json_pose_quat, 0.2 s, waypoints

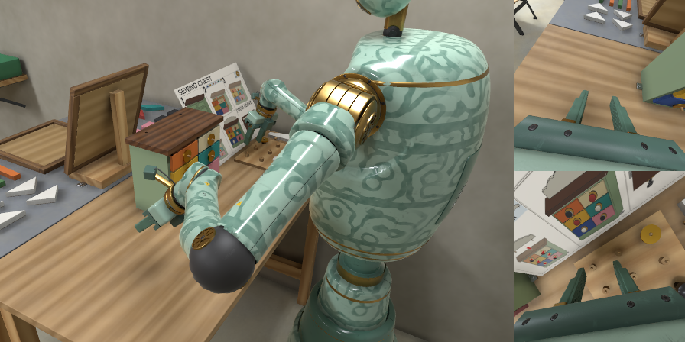R 525 -294 73, 32 2 -95, -27 -96 -11, 50. L 434 329 125, 71 6 -70, 8 -100 0, 41. Base. Camera -162 887 716, 43 -76 -49, -86 -51 5
{"right": {"position": [0.525, -0.294, 0.073], "rotation": [0.032, -0.977, 0.143, -0.158], "gripper": 0.050}, "left": {"position": [0.434, 0.329, 0.125], "rotation": [0.016, -0.922, -0.037, -0.384], "gripper": 0.041}, "base": [0.000, 0.000, 0.000]}

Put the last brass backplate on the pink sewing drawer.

{"right": {"position": [0.540, -0.378, 0.073], "rotation": [0.015, -0.981, 0.193, -0.013]}, "left": {"position": [0.434, 0.329, 0.126]}}
